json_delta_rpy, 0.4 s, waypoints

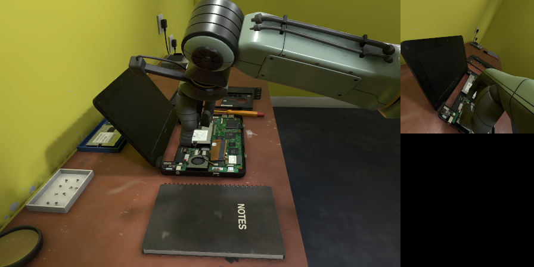R 203 483 71, 0 18 -98, 100 9 2, 5, tips 22 39 128, 24 73 131, 8 52 89, -13 48 79. Camera -289 379 359, 86 13 -49, 13 -99 -4

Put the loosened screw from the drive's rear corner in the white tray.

{"arm": {"position": {"x": 148.3, "y": 11.4, "z": -21.3}, "rotation": {"roll": -8.7, "pitch": -0.1, "yaw": -5.1}, "thumb": {"thumb_x": 0.1, "thumb_y": 0.1, "thumb_z": 0.0}, "index": {"index_x": -0.3, "index_y": -0.2, "index_z": -0.2}, "middle": {"middle_x": -0.3, "middle_y": 0.3, "middle_z": -0.5}, "ring": {"ring_x": 0.0, "ring_y": -0.1, "ring_z": -0.4}}}
